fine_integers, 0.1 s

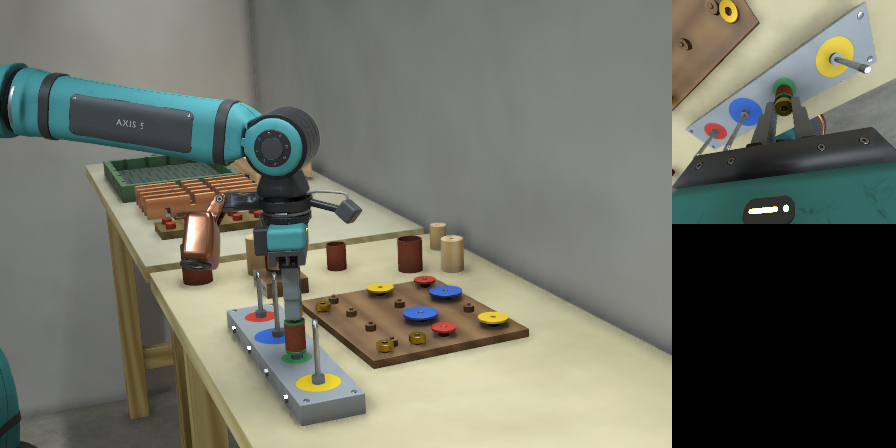R 502 -200 101, 0 0 -100, -21 -98 0, 22. Camera 338 -1430 517, 18 95 -24, 98 -19 -5
50247,-19997,10104,-31214,3311,-43,2193

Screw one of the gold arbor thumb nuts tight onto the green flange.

50293,-19936,10097,-31379,1706,0,0
